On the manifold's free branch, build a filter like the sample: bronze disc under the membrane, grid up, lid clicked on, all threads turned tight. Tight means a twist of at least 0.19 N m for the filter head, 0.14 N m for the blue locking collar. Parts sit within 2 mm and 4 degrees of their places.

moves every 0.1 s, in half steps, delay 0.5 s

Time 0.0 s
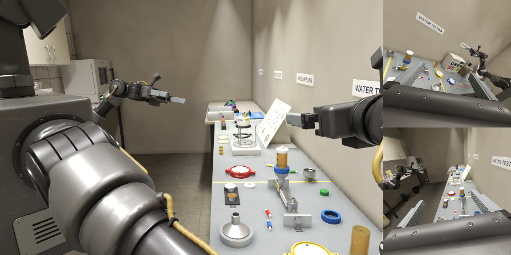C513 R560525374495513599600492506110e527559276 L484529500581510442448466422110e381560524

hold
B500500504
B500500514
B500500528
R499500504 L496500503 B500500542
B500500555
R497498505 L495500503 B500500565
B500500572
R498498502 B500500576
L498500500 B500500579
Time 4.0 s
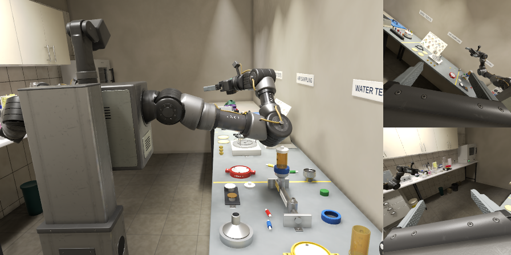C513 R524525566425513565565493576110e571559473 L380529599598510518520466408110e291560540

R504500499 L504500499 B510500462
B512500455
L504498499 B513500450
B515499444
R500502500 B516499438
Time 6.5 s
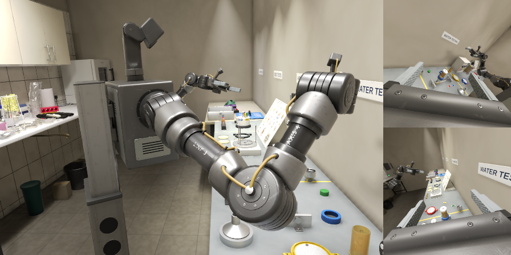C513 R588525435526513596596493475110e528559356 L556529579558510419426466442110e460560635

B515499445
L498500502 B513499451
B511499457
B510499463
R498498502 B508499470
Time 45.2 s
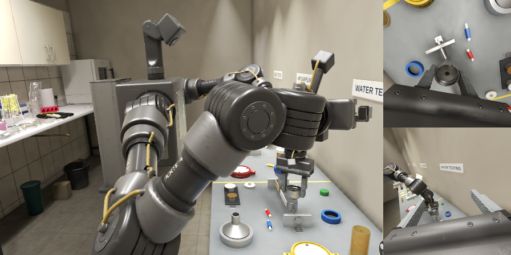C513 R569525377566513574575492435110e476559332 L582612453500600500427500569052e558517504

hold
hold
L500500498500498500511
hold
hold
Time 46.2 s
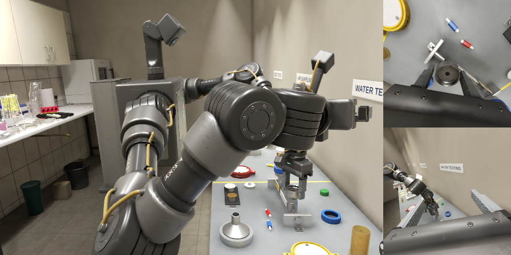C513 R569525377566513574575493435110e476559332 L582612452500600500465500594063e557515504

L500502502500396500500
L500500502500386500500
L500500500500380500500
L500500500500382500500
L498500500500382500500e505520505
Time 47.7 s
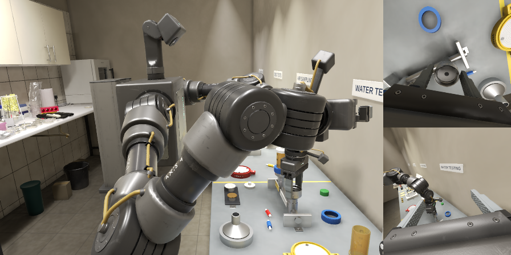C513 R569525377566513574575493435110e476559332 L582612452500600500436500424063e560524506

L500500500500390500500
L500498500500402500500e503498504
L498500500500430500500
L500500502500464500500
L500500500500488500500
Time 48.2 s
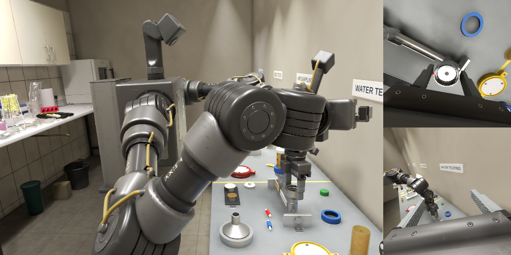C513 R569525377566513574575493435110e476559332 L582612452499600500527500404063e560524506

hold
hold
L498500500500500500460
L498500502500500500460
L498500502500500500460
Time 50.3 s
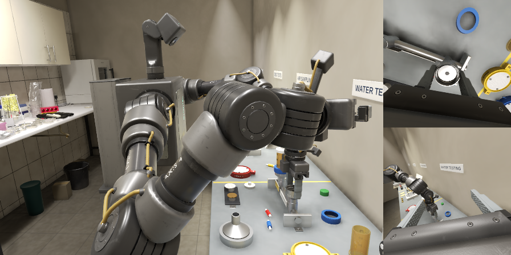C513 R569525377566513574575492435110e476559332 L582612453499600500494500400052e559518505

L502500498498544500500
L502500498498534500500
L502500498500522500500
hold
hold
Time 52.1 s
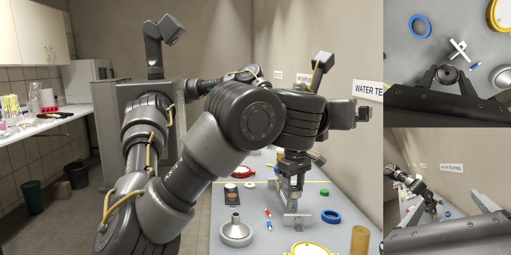C513 R569525377566513574575493435110e476559332 L582612453500600501412500453056e558516504

L500486500500502500500
L500468500498504500500e504490509
L498440500496512501500e503468516
L493422506495520503500e506454527
L477412517493528504500e508430551
L456416534489534504500
L434440554485540505500
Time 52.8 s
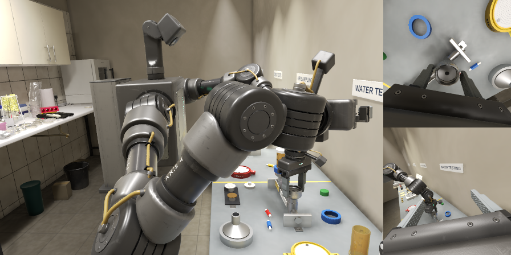C513 R569525377566513574575493435110e476559332 L582611453500600501411500454064e558516504

L416468568481544508500
L407502576479546508500
L405522575479548506500
L407540572476548505500
L408550570476546503500
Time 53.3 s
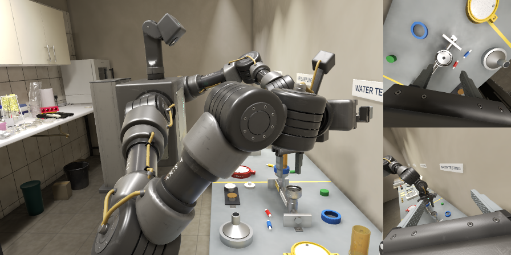C513 R569525377566512574575493435110e476559332 L577593456498600495404496472064e560504514

L412562569476544503500
L418568566478544500500
L426576558478540500500e515578573
L435582550479536498500e511584563
L451580539481528498500
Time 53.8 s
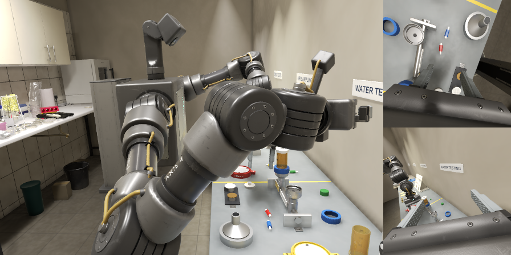C513 R569525377566513574575493435110e476559332 L556595473489597480401491511064e567502541

L465570528487522498500
L482550514494512499500
L491534506
L498518500
L500506500500500500500
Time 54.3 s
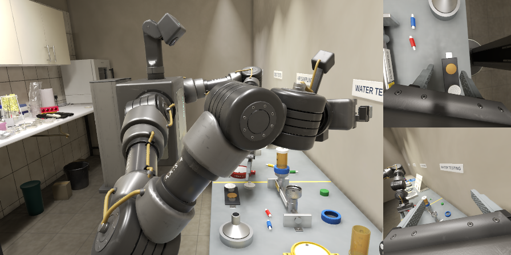C513 R569525377566513574575493435110e476559332 L539612486482593468410497543064e571518559

hold
hold
L497516495
L494530489
L491538486
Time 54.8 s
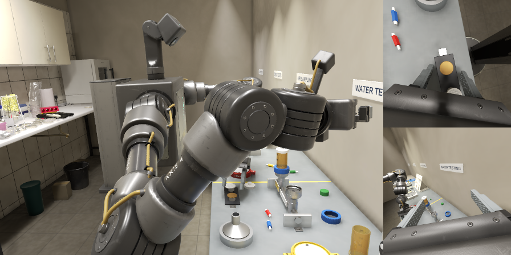C513 R569525377566513574575493435110e476559332 L535622489480592465413500550064e571531564

L494532489
L494520493
hold
hold
L500500500
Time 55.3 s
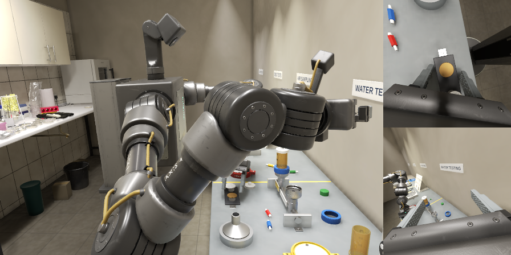C513 R569525377566513574575493435110e476559332 L535625488480592465413500550064e571534563

hold
L500500500500498500471
hold
hold
hold
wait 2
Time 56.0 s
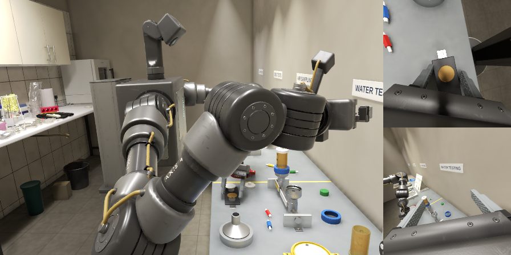C513 R569525377566513574575493435110e476559332 L534629486480592465413500550064e571538561

L500492502
L500476500500498500495
L504454497500488500500
L509434494500474500500e502440500
L523418485500458500500e500422498
L538412474500446500500e497414486
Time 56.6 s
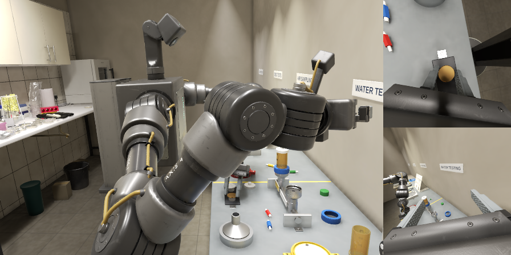C513 R569525377566513574575493435110e476559332 L534629486480592465413500549039e571538561

L552418465500440500500e493418475
L563426457500436500500e494424469
L568442451500436500500e491434455
L573454448500436498500
L575466448500436498500
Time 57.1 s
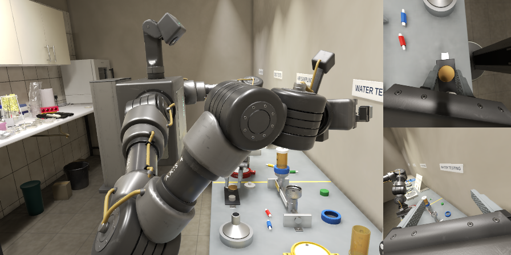C513 R569525377566513574575493435110e476559332 L536618485485592462407500536039e571528561

L579472447500436498500
L583480446500436500500
L588488443500436500500
L586494444500440500500
L577502448500448498500
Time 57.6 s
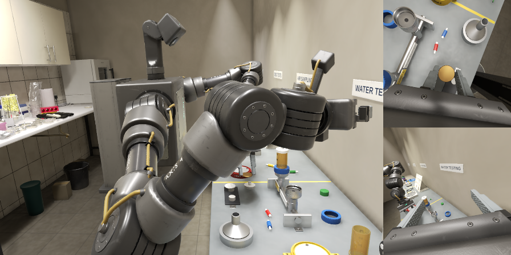C513 R569525377566513574575493435110e477560332 L550602475505592460401500487039e570511553

L563510457500462498500
L543516471500478498500
L525516483
hold
hold
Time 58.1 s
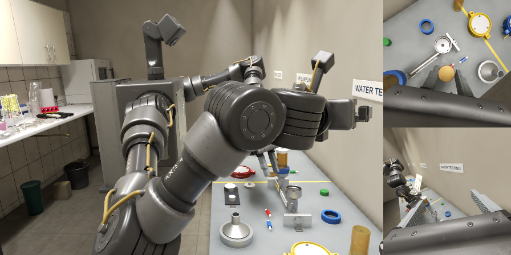C513 R569525377566513574575493435110e477559332 L569598463524592468420500440039e568507538

hold
hold
L509504494
L516508487e497502486
L520514480
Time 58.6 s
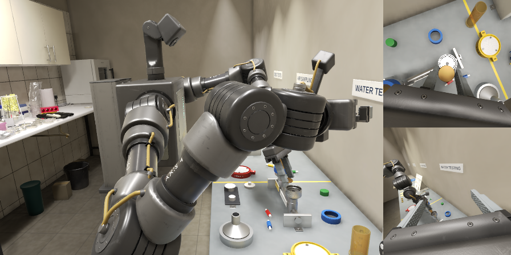C513 R569525377566513574575493435110e477559332 L579600456530591473432500427039e567510529

L520518480
L515520485
L509518492
L504512499
hold
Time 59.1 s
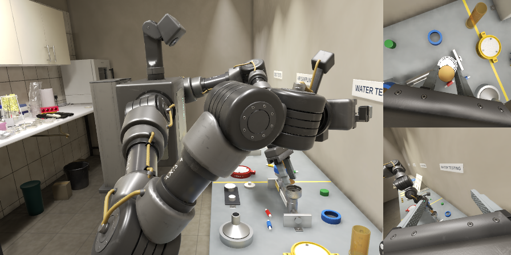C513 R569525377566513574575493435110e477559332 L581601454530591473432500427039e567511528

hold
hold
L500500500500500500513
hold
hold
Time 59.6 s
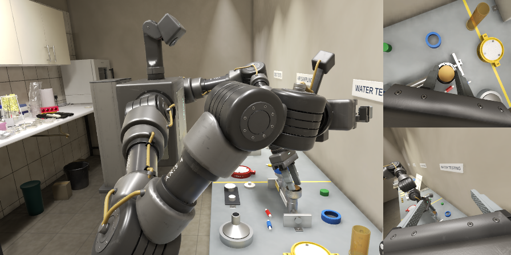C513 R569525377566513574575493435110e477559332 L583605451530591473432500427039e566514525

hold
hold
hold
R502514512503498505460 L500482502500498500500
R504530528508496511460 L506462507500496500500
R508548551512494518460 L527442521500492500500
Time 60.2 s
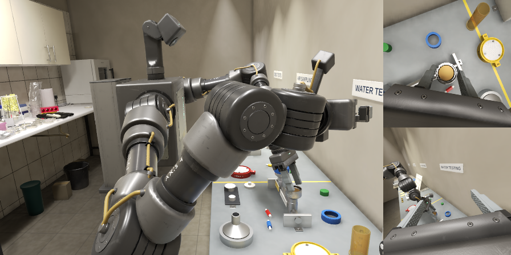C513 R569525377566513574575493435110e477559332 L583605451530591473432500427052e566514525

R512556569513490522461 L549436539500488500500
R514562589513488526500 L568438562500482500500
R513562603511486526500 L576444582500478500500
R510556610509486525500 L573454595500476500500
R507550613505484524500e560526522 L568460602500474500500
R501546616502484522500 L557466609500474500500
R497544617500482520500 L550472614500474500500e497478584
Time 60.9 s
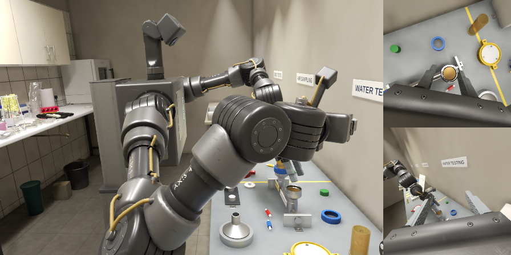C513 R570533385562514577578504437078e479564333 L587596455531591474435500424052e566508529

R491542618496482521500 L537474623500474500500e492476589
R488538619494484520500 L526480625500474500500e488480592
R483536618491484518500 L513482626500476500500e485484595
R479538617491484516500 L503488626500476500500
R474538613487484517500 L491494618500480500500
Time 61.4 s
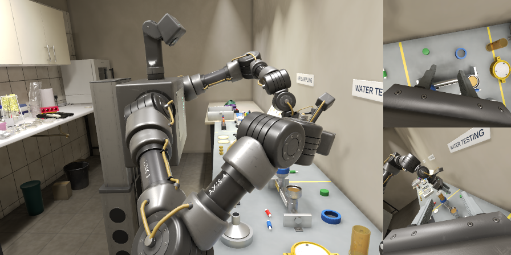C513 R572546410548520585582524448067e490570338 L604585476536591480451500413052e567502546

R470540612485484515500 L485498605500484500500
R466540611482484514500e584488552 L482504579502490502500
R461544610482484514500e579474547 L484508552502494502500
R458546605480486512500e580468551 L491508524
R455552601478486511500e582466561
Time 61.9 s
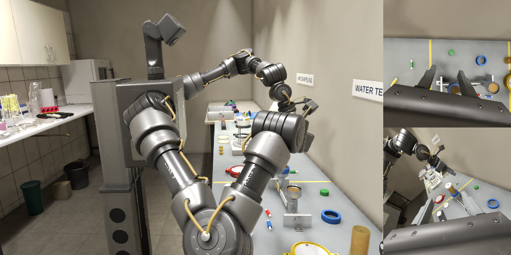C513 R569555438533530590584535458067e509574347 L609581505539591488470500405052e564497569

R451556598475488509500e583456565 L498502500500500500500
R448560594473488508500e582448571 L500500500
R445564589470488504500e584442581
R443570583468488502500e583438595
R444578577465488501500e579430606
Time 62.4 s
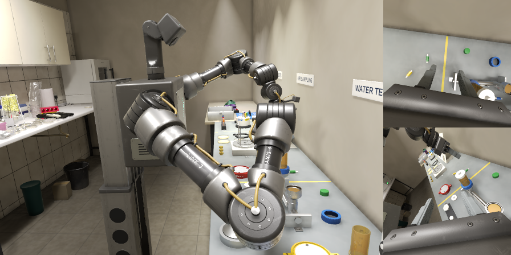C513 R561565464517545588584539463067e529571360 L606581523539591491478500402052e560498583

R445584568463490499500e572432620
R447592560460490496500e564436632
R450598553459492490500e554442646
R460602545460492486500e539450651
R467604539462492483500e527452654
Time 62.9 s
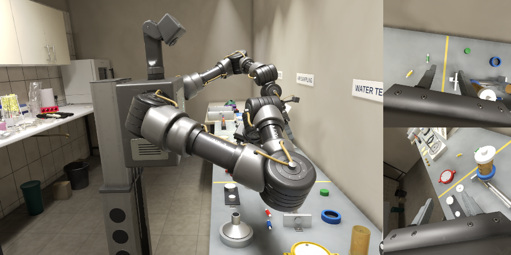C513 R549580486506564576586535463067e548560378 L606582523539592491478500402052e560498583

R480598533468492482500e510478637
R490588529474492481500e501504614
R499568523485492485500e492526573
R501548514492494491500
R504524507497498496500
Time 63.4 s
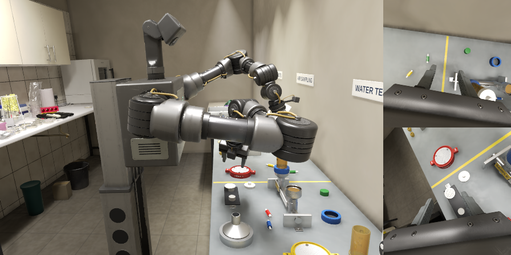C513 R537602500505584554590519461067e562546409 L606582523539592491478500402052e560498583

hold
hold
hold
hold
R501516506
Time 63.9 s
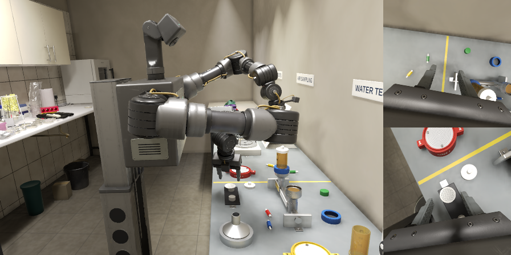C513 R535620507514591538594501465067e562546432 L606582523539591491478500402052e560498583

R502530512
R503540514
R502532512500500498500
R502522508
hold
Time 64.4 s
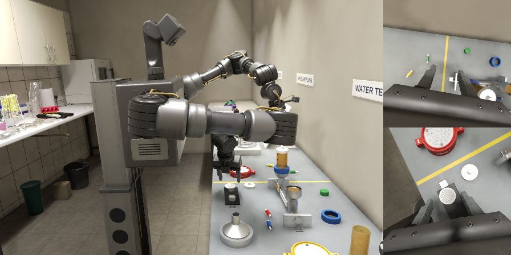C513 R535622507514592538594500465067e562547433 L606582523539591491478500402052e560498583

hold
hold
R500498500500500500476
hold
hold
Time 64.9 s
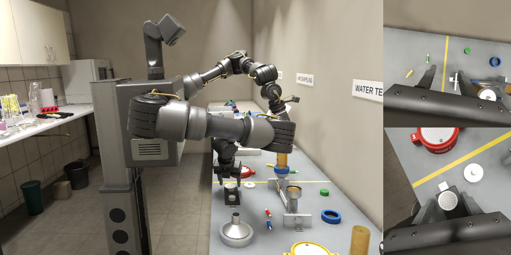C513 R536629510514592537594500465067e560554434 L606582523539592491478500402052e560498583

hold
hold
hold
R500498498500500500497
R500486498
R503472495500502500500
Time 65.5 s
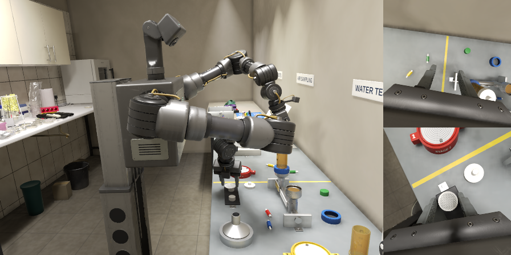C513 R536629510515592537594500465046e560554434 L606582523539591491478500402052e560498583

R511460485500508500500
R524456469500514500500e512438481
R538450447500524500500e516416466
R549444431500532500500e516410450
R555440421500538502500e510418437
R562438416500542500500e504402438
R564442413500544500500e497400435
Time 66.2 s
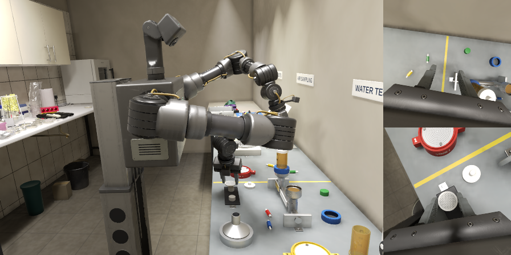C513 R537625509515592537593500463046e561550434 L606582523539591491478500402052e560498583

R566444411500546500500
R564448411500546502500
R565448407498546500500
R566454405498546500500e479444425
R566458405500544500500e471436428
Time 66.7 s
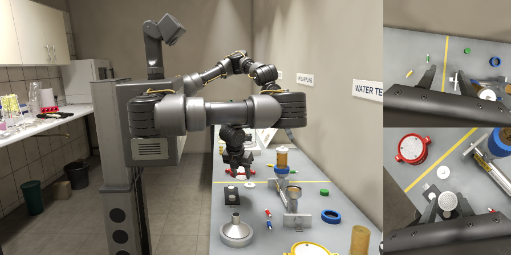C513 R548612493524591533581500441046e564530423 L606582523539592491478500402052e560498583

R567468407500540500500e469446429
R563480410500536500500e471466430
R551502422498530500500e482500442
R541520441500522500500e490518459
R524530467500512500500e498524478
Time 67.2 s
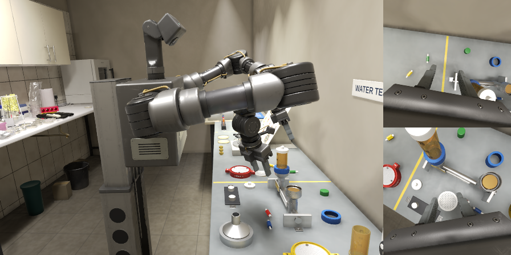C513 R563599472534592522554500416046e561513405 L606582523539592491478500402052e560498583

R511526485e502524489
R502514498
hold
hold
hold
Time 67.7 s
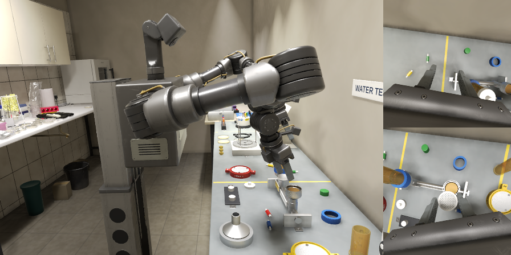C513 R577596453538592512529500404046e555508390 L606582523539591491478500402052e560498583

R509506504
R520512506498500498500
R526518509
R526518509
R520520506
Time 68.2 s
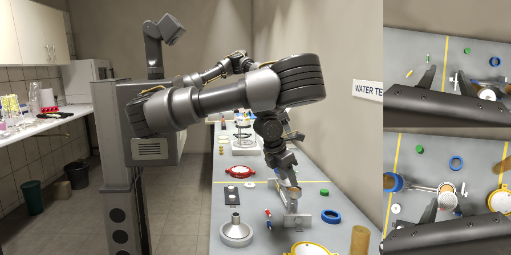C513 R578600451538592511527501404046e555511389 L606582523539591491478500402052e560498583

R511520504
hold
hold
R498500500
hold
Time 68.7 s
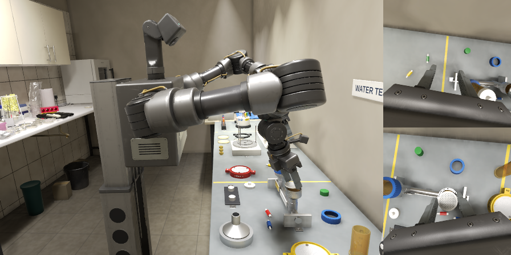C513 R583603453539592510527499404046e557514391 L606582523539592491478500402052e560498583

hold
R500500500500500500513
hold
R500500500
hold
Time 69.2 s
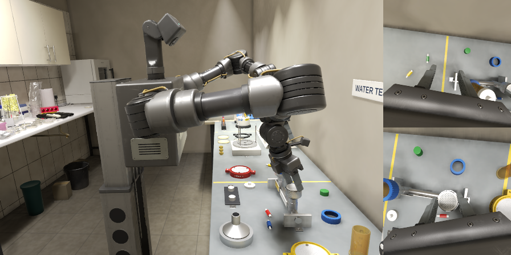C513 R583605453539592510527499404046e557516391 L606582523539591491478500402052e560498583

hold
hold
hold
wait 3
R500482498500502500505
R503464493500504500500
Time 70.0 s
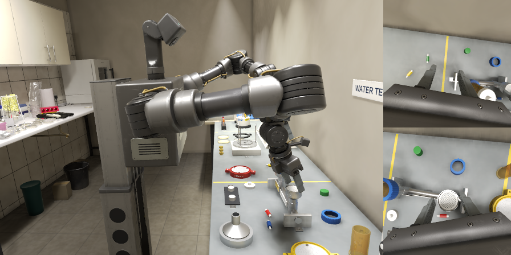C513 R583605453539592510527499404059e557516391 L606582523539591491478500402052e560498583

R511448473500508498500
R522448447500514498500
R534464416500520500500
R543484393500526500500e462490424
R547506380500528500500e462508424 L500500498
R547518380500528498500e466518432
R546528384500528498500e466526433
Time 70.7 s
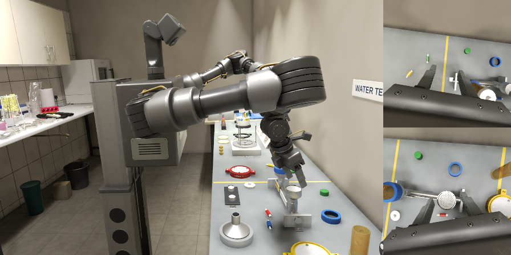C513 R585599450540591509523499403064e556512390 L606582523539591491478500402052e560498583

R544534387500528498500
R540538394500526498500
R535538409500520498500
R526534436500512498500
R516528460
